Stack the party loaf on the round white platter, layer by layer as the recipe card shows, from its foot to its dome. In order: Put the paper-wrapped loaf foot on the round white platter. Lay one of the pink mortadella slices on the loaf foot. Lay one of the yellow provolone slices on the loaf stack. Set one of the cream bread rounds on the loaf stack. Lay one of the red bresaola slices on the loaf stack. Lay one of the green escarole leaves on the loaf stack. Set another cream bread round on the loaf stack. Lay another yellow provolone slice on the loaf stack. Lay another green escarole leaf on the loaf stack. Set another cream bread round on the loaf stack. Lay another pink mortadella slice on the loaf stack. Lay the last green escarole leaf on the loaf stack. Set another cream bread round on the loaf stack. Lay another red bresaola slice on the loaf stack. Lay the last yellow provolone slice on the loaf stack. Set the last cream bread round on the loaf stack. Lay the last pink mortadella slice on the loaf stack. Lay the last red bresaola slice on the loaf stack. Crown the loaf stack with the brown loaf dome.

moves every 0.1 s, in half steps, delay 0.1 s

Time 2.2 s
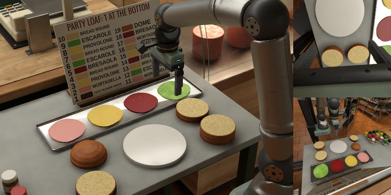C535 R511708566500600500446500584110e563619498

hold
R490508485500506500500
R475522464500516500500
R462536444500524500500
R453548430500532500500
R446552423500536500500
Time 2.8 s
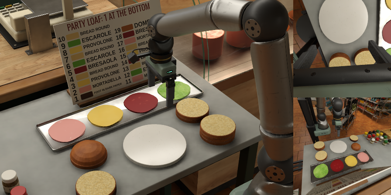C535 R503716554500600500462500593110e561619496

R445552422500534500500
R447552422500534500500
R446552420498536501500
R446552420498536501500
R446552420500536500500
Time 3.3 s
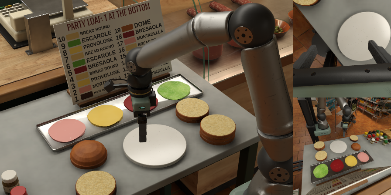C535 R489729535500600500492500600110e554621494

R446550420500536500500
R446552420499536503500
R447550425499534503500
R450546430500532500500
R459540439500526500500
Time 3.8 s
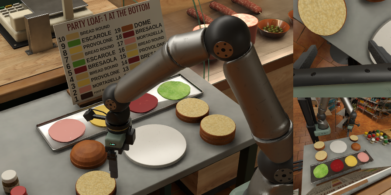C535 R474743513500600500526500597110e540625488

R470530455500520500500
R482516473498512501500
R492506488
hold
R501500502500500500500
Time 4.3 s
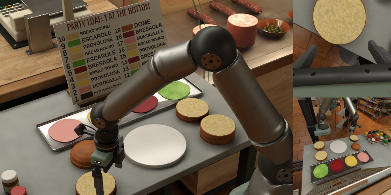C535 R468749504500600500539500592110e532629484

hold
hold
R497512499
R494534499
R493548500
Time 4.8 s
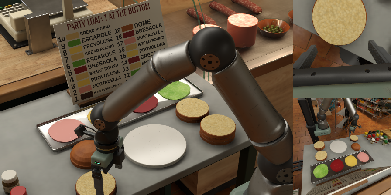C535 R468752504500600500539500592110e530631484

R494552502
R494546502
R492536503
R487522506
R484512508
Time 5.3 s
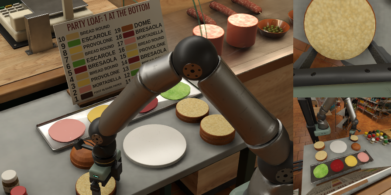C535 R466763505500600500539500592110e523636485

R485504506
R492500503
hold
R500500500501500502480
R500500500
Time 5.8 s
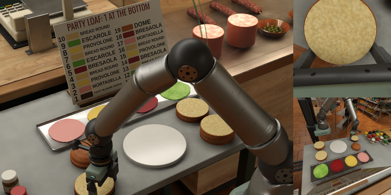C535 R464764506500600500539500592110e520638486

R500500500500500500500
R500500500
hold
R500500500500500500490
R500500500500500500490
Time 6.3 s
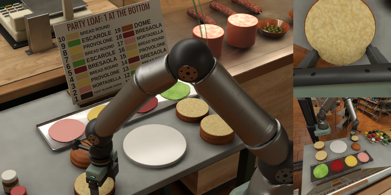C535 R463764506500600500539500592082e521638486

R500500500500500500490
R500500500500500500490
R500500500500500500497
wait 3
R500480500
R500460500
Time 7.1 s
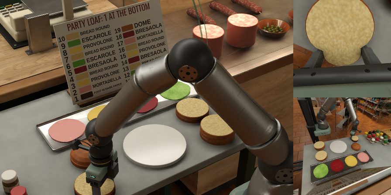C535 R464764506500600500539500592071e522637486

R501444502
R505436504500502500500
R517438518500508500500
R534448535500516500500
R551468555499524498500
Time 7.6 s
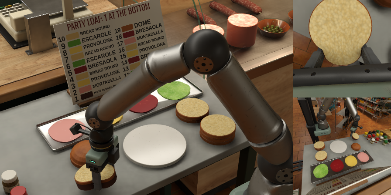C535 R466748509499600500543500590071e533629486

R567486571499530498500
R571496577500532500500
R573498579500534500500
R574496578500534500500
R573496579502532499500
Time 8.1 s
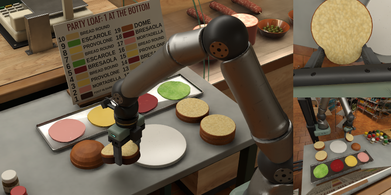C535 R483745526500600500565500576071e540626490

R564498570502530499500
R556500558500526500500
R544498547500520500500
R532498534502514499500
R517498518502508499500
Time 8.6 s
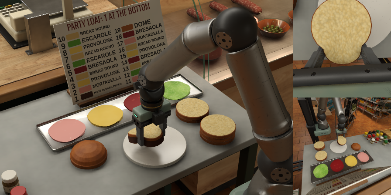C535 R501744545500600500583500555071e546624496

hold
R500500500500500500500
hold
hold
hold
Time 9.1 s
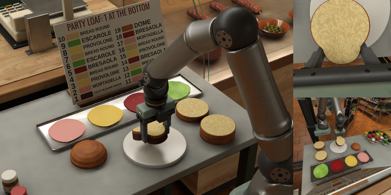C535 R502744547500600500585500553071e546624496

R511514512
R520530523
R517538522
R512538514
R507538507
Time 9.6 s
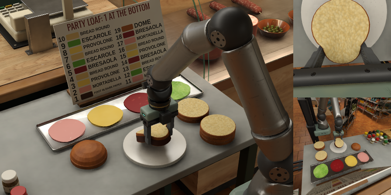C535 R505750551500600500585500553071e541627501

R505538504
R501536502
R498530501500500500539
R500516500
R500504500
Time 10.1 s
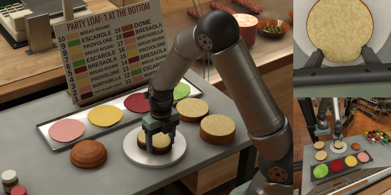C535 R506760551500600500585500553103e536630504

hold
hold
hold
R506476491
R507452486
R488438496
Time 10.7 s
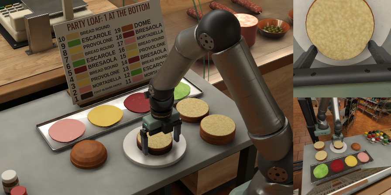C535 R507756550500600500585500553110e538629503

R463440513500500500460
R434464530500500500460
R411492540500500500460
R400508546499500498460
R402510544500500500466
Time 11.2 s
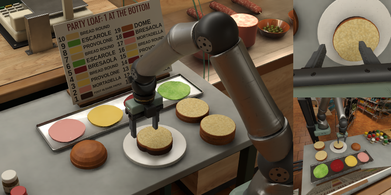C535 R490747557500600500585500553056e536629501

R402510544
R402510544
R402510544
R403510546
R402510547
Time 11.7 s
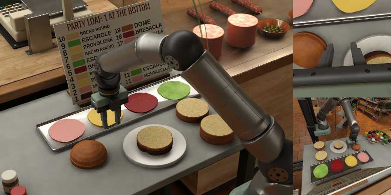C535 R463749569501600500585499553036e518645509

R402510544
R407510541
R416510540
R433508533
R452506522
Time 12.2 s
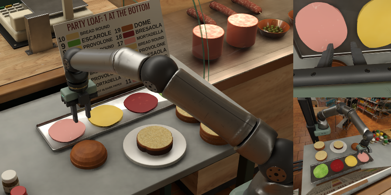C535 R438752581501600500585499553036e504669521

R476502511
hold
hold
R496518501
R494536502
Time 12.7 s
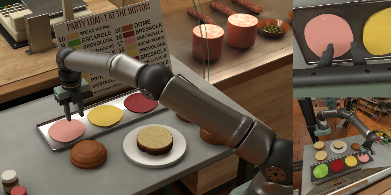C535 R433753583500600500585500553036e502678526

R496542501
R498536501
R498530501
R500524500
R502514499
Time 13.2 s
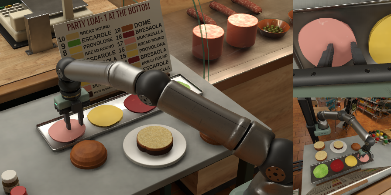C535 R432762583500600500585500553036e501684527

hold
hold
R500510500499500498497
hold
hold
hold
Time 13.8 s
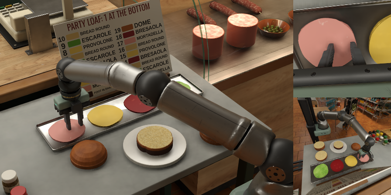C535 R432762583500600500585500553034e501684527

R502510499500500500493
hold
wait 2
R502508499
R502502499
R502500499
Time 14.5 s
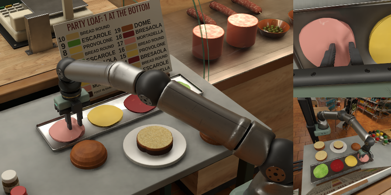C535 R432762583500600501585500553028e501684526

hold
R500502500500500500490
R500502500500500500490
R500502500500500500493
hold
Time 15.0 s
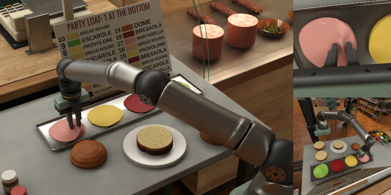C535 R433762583500600500585500553010e501683526

R500500500
R500498500
R500496500
R500496500
R500496500500500500495
R500496500500500500495
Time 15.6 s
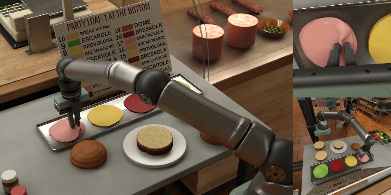C535 R433762583500600500585500553010e501683526

hold
hold
R500500500
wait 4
R499484498
R496464498
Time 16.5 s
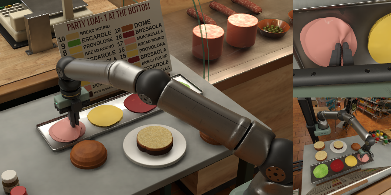C535 R433761583500600500585500553004e501683526

R491442494
R486424490
R494410487
R511406488
R544426490
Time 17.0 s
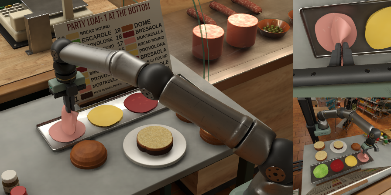C535 R431741581500600501585500553004e502678525

R575456490
R594472489
R603476491499500498500
R605478492
R605480492
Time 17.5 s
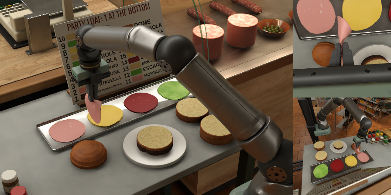C535 R457729578500600500585500553004e518647514

R605480492
R606480493
R606482493
R605486492
R606494493
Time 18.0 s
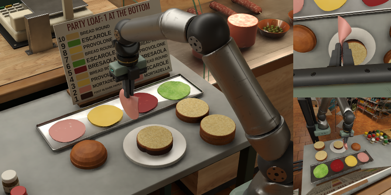C535 R484725575500600500584500553004e532634509

R606502493
R604512493
R599520493
R585524493
R570526493
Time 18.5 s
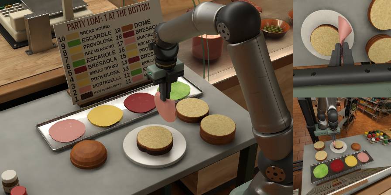C535 R514729573500600500585500553004e551624504

R555522496
R541518496
R523510499
hold
R500500500
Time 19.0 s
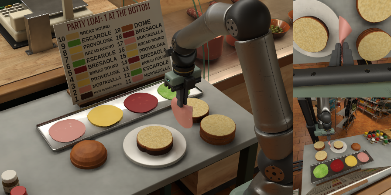C535 R524732573500600500585500553004e554622504

hold
hold
hold
hold
R486508490506500491500
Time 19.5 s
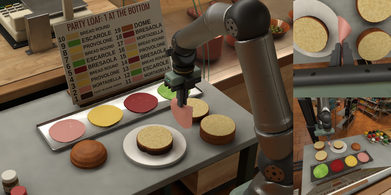C535 R524732573500600500585500553004e554623504

R470516481512500482500
R462520475515500475500
R462520475516500474500
R457522471516500474500
R454524471516500477500
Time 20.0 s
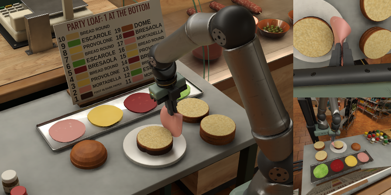C535 R514738566522597514582474552004e541626498

R452528472510500483500
R453532469
R458534473
R465532477500500500500
R474526484
